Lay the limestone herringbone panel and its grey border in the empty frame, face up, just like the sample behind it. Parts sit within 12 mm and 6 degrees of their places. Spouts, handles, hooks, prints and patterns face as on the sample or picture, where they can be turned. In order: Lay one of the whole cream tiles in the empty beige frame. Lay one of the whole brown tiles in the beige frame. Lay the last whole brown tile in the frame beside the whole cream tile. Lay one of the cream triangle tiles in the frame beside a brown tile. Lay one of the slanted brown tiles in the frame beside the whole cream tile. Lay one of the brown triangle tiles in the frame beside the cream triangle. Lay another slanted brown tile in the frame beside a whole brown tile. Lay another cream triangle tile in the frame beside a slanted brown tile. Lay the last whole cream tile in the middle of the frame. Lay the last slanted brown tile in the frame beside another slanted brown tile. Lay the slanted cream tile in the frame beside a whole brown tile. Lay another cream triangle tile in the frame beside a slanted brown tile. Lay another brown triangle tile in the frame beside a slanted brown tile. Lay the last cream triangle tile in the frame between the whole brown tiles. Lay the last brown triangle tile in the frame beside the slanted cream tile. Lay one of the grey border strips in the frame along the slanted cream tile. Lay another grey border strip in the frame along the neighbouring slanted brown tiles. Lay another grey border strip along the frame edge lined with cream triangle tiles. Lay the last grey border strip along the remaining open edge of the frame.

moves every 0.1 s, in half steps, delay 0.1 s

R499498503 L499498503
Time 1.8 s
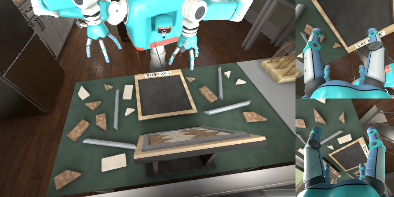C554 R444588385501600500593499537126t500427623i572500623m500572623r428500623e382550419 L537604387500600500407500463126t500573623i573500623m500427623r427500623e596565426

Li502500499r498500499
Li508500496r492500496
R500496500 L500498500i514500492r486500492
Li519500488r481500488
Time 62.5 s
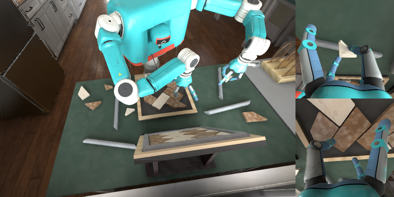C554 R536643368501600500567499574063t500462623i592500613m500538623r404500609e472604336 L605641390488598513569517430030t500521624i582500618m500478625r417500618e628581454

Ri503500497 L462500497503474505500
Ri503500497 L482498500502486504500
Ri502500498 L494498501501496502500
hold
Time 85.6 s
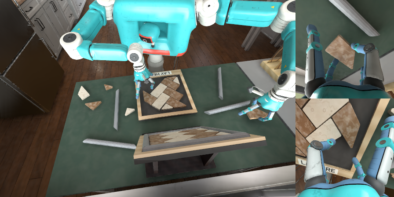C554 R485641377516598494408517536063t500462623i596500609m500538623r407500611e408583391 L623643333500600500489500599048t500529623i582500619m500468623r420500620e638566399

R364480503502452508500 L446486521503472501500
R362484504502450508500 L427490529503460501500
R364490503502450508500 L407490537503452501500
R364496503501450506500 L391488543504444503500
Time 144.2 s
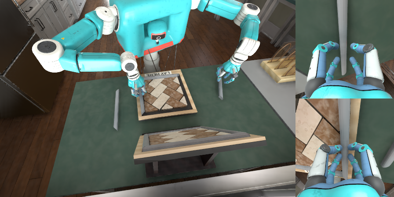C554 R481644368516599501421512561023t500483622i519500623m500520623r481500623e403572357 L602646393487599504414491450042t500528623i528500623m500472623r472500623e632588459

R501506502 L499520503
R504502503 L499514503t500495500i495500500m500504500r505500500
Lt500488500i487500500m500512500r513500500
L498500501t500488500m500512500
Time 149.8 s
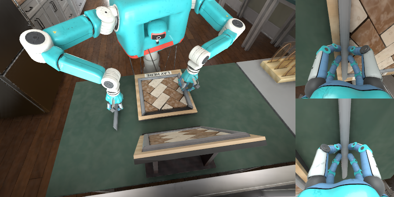C554 R448651349487599498423491563024t500481623i519500623m500519624r481500624e391567365 L544646376487599498440490420025t500518622i520500623m500480623r481500622e603593428

R500496500i484500492 L501502502t500494497i488500494m501511494r510500496
R500488500t500511495 Lt500498499i496500498m500504498r503500499
R501476502t500510495 Lt500501500i501500500m500499500r499500500
R501468502 Lt500502500i502500500m500498500r498500500
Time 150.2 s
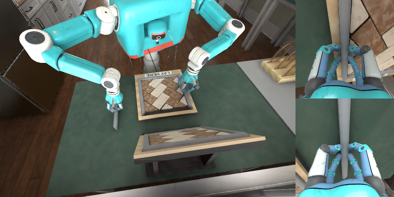C554 R448650349487599498423491563023t500483623i519500623m500519624r481500624e391567365 L544647376487599498440490420026t500519622i520500623m500480622r481500622e603594428

R501466502 L499494503t500503500i503500500m500497500r497500500
R504468500500502500500 L499478503
R515470499502510499500 L501458502t500502500i503500500r497500500
R541474497500526500500 L505444504t500502500m500498500
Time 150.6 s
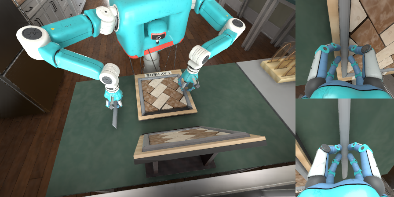C554 R448645349487599498423491563023t500483623i519500623m500519624r481500624e390564366 L544645376487599498440490420031t500522622i523500623m500477622r479500622e603593428

R568476492500542500500 L511440512t500502501r498500501
R591478489500558500500 L530444527501500497500m500499501r498500501
R605480489500568500500e588518448 L551452546
R611482488500572500500e595516453 L570460565500500496500t500501500e567488551
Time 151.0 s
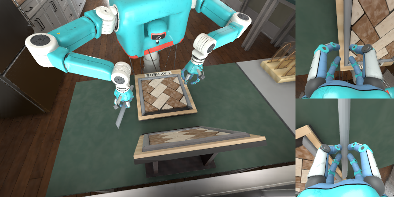C554 R462640347487599503445490583023t500483623i519500623m500519624r481500624e400567359 L547634379488599498440491420035t500524623i524500623m500476623r476500623e607587429

R613486487498572501500e592520461 L584466580502500495500
R611494488498572501500e596522468 L592474586502500495500
R613500487499574498500e594520476 L592478587502500495500
R611508488499574498500e593522484 L593490589502500495500
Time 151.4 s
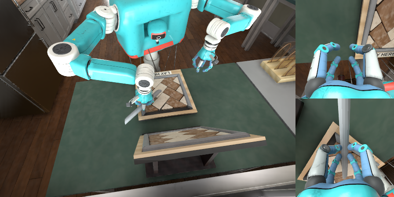C554 R490638344491599510503490599023t500483623i519500623m500519624r481500624e421571350 L567626397491600498440493420036t500525623i524500623m500475623r476500623e624584443

R607510490500570500500 L593496589502500495500
R595508492500562500500 L592504587502500495500
R577502492499552498500 L592510587501500493500
R549498495499534498500 L592514586503500492500
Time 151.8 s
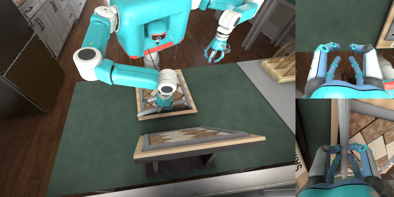C554 R512641342497599514551489585023t500483623i519500623m500519624r481500624e441576348 L588627417495600499440496420036t500525623i524500623m500476623r476500623e637580468

R523496497500516500500 L588512583502500495500
R506496499 L574508570502500495500
L558504556
R499496503497500499500 L535500534501500497500
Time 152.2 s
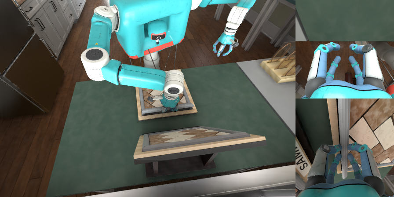C554 R517641341499599515560489579023t500483623i519500623m500519624r481500624e448577348 L604629432499600500440500420036t500525623i524500623m500476623r476500623e641573494

L518498518
hold
Ri484501492m499482491r519501490
R498496501i484501492m499482491r519501490
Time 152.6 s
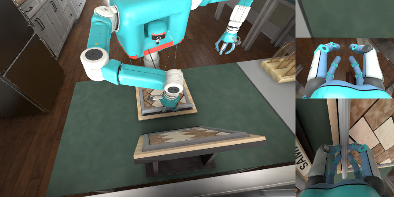C554 R517641341499599514561490579023t500483623i519500623m500519624r481500624e447577348 L610630437500600500440500420036t500525623i524500623m500476623r476500623e640569502

Ri484501492m499482491r519501490
Rt500509496i484501492m499482491r519501490
Ri484501492m499482491r520501490
Ri484501492m499482491r520501490
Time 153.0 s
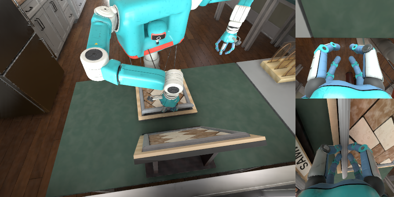C554 R517641341499599514560490579023t500483623i519500623m500519624r481500624e447577348 L610630437501600500440501420036t500525623i524500623m500476623r476500623e640569501

Ri484501492m499482491r520501490
Ri484501492m499482491r520501490
R499502498i484501492m498482491r520501490
R500508496i484501492m498482491r520501490
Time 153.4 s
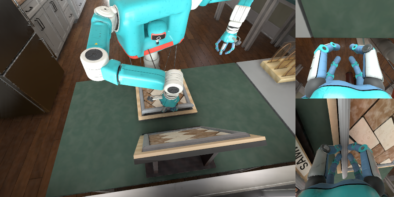C554 R517641341499599514560490579023t500482623i519500623m500519624r481500624e447577348 L610630437501600500440501420036t500525623i524500623m500476623r476500623e640569501

R499510498i484501492m498482491r520501490
R500510500i484501492m498482491r520501490
R498510501i484501492m498482491r520501490
R498510501i484501492m498482491r520501490
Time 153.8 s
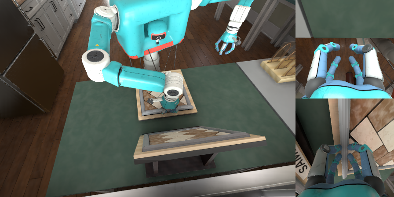C554 R517644340499599514560490579023t500482623i519500623m500519624r481500624e448578348 L610630436501600500440501420036t500525623i524500623m500476623r476500623e640569501

R499506503i484501492m498482491r520501490
R498500505i484501492m498482491r520501490
R498498505i484501492m498482491r520501489
R499498503500502500500i484501492m498482491r520501489
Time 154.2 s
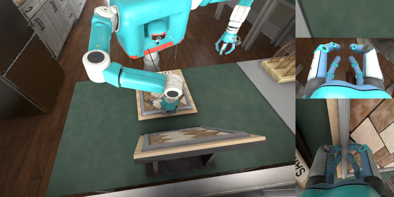C554 R517646341499599514560490579023t500482623i519500623m500519624r481500624e448579348 L610630436501600500440501420036t500525623i524500623m500476623r476500623e640569501

R501500502i484501492m498482491r520501489
R501502502i484501492m498482491r520501489
R498502501i484501492m498482491r519501490
R498500501t500507497i488501494m498486493r515501492
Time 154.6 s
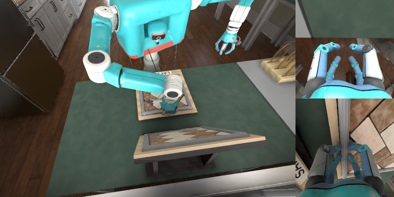C554 R517647341499599514561490579023t500482623i519500623m500519624r481500624e448580348 L610630436501600500440501420036t500525623i524500623m500476623r476500623e640569501

R500498500t500502499i496500498m499495498r505500498
Rt500499500i501500500m500501500r499500500
Rt500498500i502500500m500502500r498500500
Rt500497500i504500500m500504500r496500500
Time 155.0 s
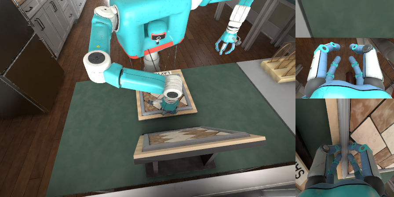C554 R517647341499599514561490579024t500482623i518500623m500519624r481500624e448580349 L610630437501600500440501420036t500525623i524500623m500476623r476500623e640569501

Ri503500500
hold
Rm500502500
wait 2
R498494501
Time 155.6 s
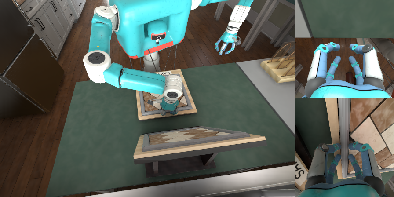C554 R517647341499599514561490579031t500479623i522500623m500523624r477500624e448580349 L610630437501600500440501420036t500525623i524500623m500476623r476500623e640569501

R498484501t500499500m500499499r501500499
R498474501500498500500
R493474508500496500500
R483478520498492501500
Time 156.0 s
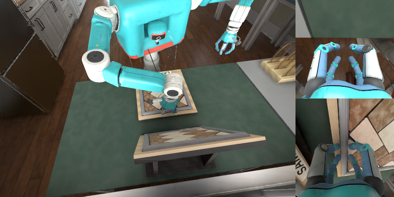C554 R517644341499599514560490579031t500478623i522500623m500522623r478500623e448579348 L610630437501600500440501420036t500525623i524500623m500476623r476500623e640569501

R466462543496482500500
R449442562495472498500
R439430574492466497500
R435430579492462497500
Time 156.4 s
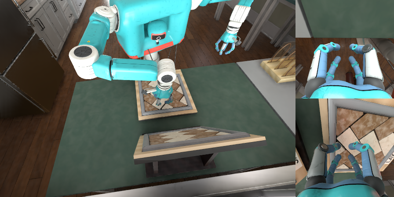C554 R510637349498599511550492586031t500478623i522500623m500522623r478500623e439573348 L610630436501600500440501420036t500525623i524500623m500476623r476500623e640569501

R431436581494462497500
R433444580494462497500
R437450578494464497500
R442456571495468496500
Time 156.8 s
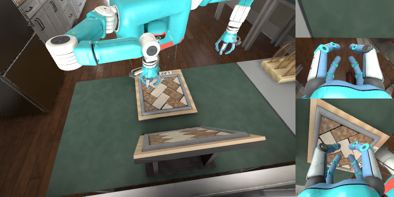C554 R494622368499600503520497598031t500478623i522500623m500522623r478500623e425564349 L609629437501600500440501420036t500525623i524500623m500476623r476500623e641569501

R458470549496478497500
R478482527499488498500
R492490511500494500500
hold
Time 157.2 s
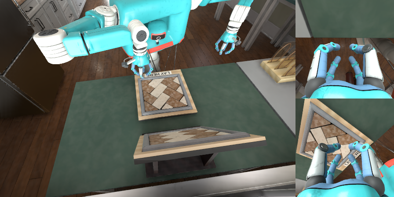C554 R486616377501600500506499600031t500478623i522500623m500522623r478500623e417560352 L610629437501600500440501420036t500525623i524500623m500476623r476500623e641569501

hold
hold
hold
hold
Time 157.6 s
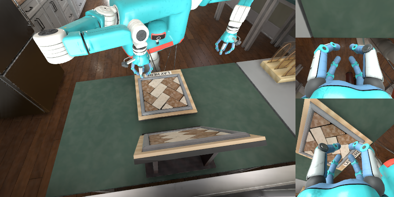C554 R486616377501600500505499600031t500478623i522500623m500522623r478500623e417559352 L610629437501600500440501420036t500525623i524500623m500476623r476500623e640569501

hold
hold
hold
hold
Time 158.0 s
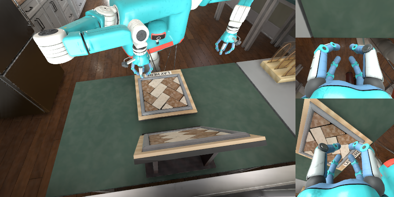C554 R486616377501600501505499600031t500478623i522500623m500522623r478500623e417559352 L610629437501600500440501420036t500525623i524500623m500476623r476500623e640569501

done
